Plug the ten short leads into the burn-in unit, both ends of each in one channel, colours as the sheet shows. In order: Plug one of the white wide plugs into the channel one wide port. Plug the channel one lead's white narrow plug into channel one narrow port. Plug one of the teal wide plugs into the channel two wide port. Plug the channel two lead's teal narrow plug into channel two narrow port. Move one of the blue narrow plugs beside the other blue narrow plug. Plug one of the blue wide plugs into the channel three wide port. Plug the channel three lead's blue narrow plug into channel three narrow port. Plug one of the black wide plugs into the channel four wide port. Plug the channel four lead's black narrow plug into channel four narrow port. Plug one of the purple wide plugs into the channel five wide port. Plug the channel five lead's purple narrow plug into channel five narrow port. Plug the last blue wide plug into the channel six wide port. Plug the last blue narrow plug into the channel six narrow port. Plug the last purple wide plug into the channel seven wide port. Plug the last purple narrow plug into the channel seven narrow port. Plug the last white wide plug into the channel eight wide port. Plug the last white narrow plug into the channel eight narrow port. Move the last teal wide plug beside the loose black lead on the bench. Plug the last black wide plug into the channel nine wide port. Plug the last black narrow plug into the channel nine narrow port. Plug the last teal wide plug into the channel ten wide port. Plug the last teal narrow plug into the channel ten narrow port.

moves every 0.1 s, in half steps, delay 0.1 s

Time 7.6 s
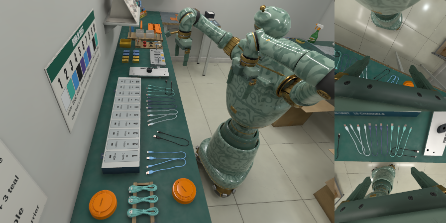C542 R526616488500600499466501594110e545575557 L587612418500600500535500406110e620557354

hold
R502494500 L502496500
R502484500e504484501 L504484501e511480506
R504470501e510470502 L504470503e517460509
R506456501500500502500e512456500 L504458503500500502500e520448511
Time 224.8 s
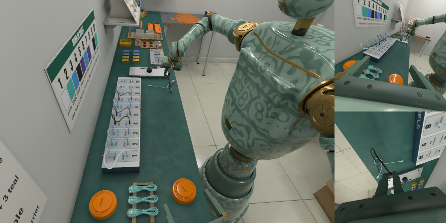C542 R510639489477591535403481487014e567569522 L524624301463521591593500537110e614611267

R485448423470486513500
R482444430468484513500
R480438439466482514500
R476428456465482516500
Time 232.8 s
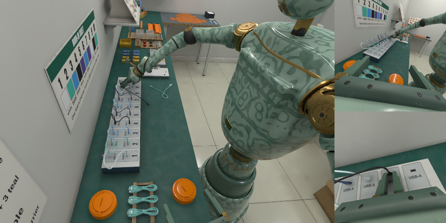C542 R442665488429570494490498599014e539585502 L524624301463521591593500538110e614611267

R502500500500500498510
R502500502500500498509
hold
hold
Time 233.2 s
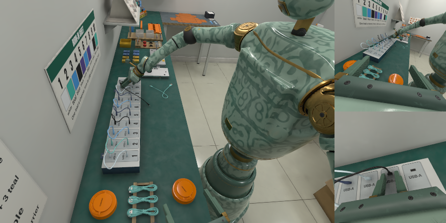C542 R443665488430571494490498599023e539584502 L524624301463521591593500537110e614611267

R502496500
R513482501
R525460502500500502500
R542430505
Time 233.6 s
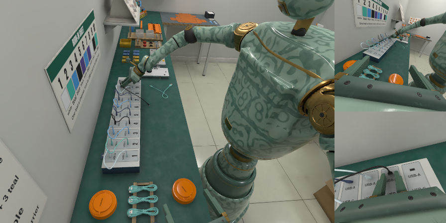C542 R445661488429571494490498599023e542582506 L524624301463521591593500537110e614611267

R556410504500500498500
R577422487496496484500
R592454465491490467500
R600494444487486452500
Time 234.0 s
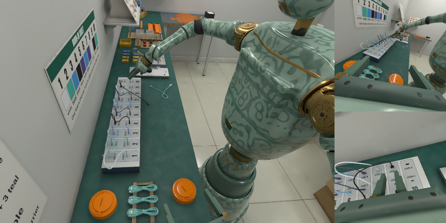C542 R460647486437577491488502599023e553572516 L524624301463521591593500537110e614611267

R601522432485486442500
R599540428484484438500
R593548430484484440500e467500481
R573554440487488450500
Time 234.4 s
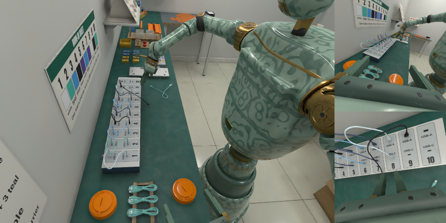C542 R480653471474594476482519596023e551570515 L524624301463521591593500537110e614611267

R549558454489490461500
R526550471493494477500
R508536488497498488500
R501518496
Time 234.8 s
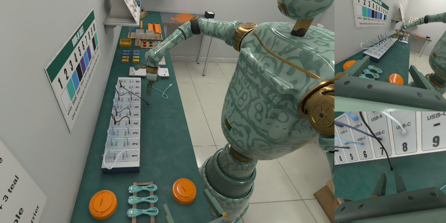C542 R486663465493595471483528594023e545574510 L524624301463521591593500537110e614611267

hold
hold
hold
hold
R498516500491490498497
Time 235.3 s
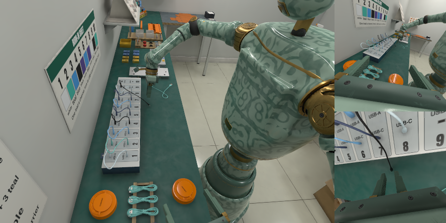C542 R486664465494595471483528594023e544574510 L524624301463521591593500538110e614611267

R498536498483484498500
R498550492485486497500
R499552486492492500500
R500540484
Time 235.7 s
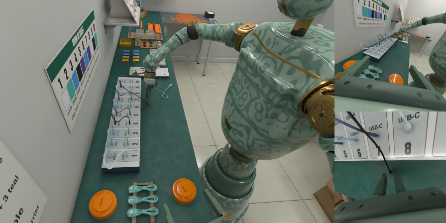C542 R486672464499592462475537590020e542579507 L524624301463521591593500538110e614611267

R501526487
hold
R500504498
hold
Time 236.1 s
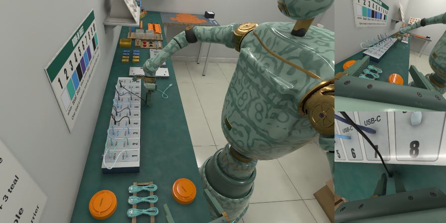C542 R486677461499592461474537589020e540583504 L524624301463521591593500537110e614611267

hold
R500498500500500500480
hold
hold
hold
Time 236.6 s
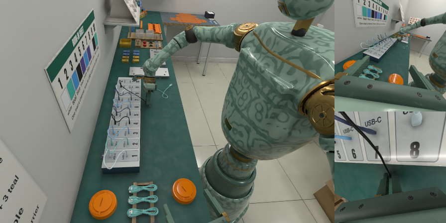C542 R486677461499592461474537589009e540583504 L524624301463521591593500537110e614611267

hold
hold
R501484506502504508500
R499466515506508517500
R495444524509512531500
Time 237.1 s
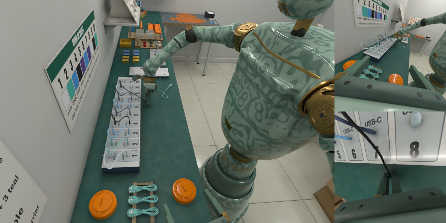C542 R485675462494592462475535590009e543581507 L524624301463521591593500537110e614611267

R489430533511514541500
R478424540513518548500
R467432546513518550500
R451448554513518550500
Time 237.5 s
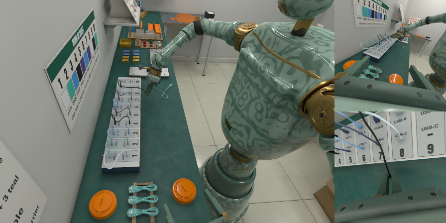C542 R482661470463589474477519595009e555573517 L524624301463521591593500537110e614611267

R437466564513518548500
R425482568513518546500
R423494567512516542500
R430512553509512531500e480530484
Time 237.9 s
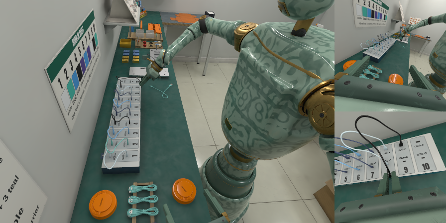C542 R469655483433573488486503599009e558575518 L524624301463521591593500538110e614611267

R443524538506508519500e473532480
R462528521505504511500e480526482
R484526510e487522487
R497516503e494512493
